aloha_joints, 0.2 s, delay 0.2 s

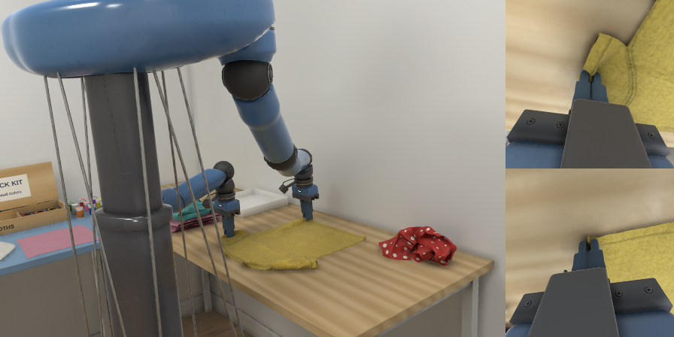R joints -10 43 39 -3 -79 38, 674 -120 824, 7 -3 -100, -47 -88 -1, 5. L joints -18 6 97 0 -102 -10, 456 96 815, 1 -1 -100, -47 -88 0, 6. Torso joints 696. Base. Camera -900 -717 1368, 87 45 -20, 44 -89 -7
[-0.306, 0.108, 1.687, 0.004, -1.789, -0.178, 0.06, -0.176, 0.759, 0.688, -0.046, -1.382, 0.671, 0.05, 0.696, 0.000, 0.000, 0.000]

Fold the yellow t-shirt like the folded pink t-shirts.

[-0.318, 0.107, 1.676, 0.006, -1.785, -0.168, 0.08, -0.176, 0.762, 0.682, -0.046, -1.380, 0.671, 0.07, 0.696, 0.000, 0.000, 0.000]
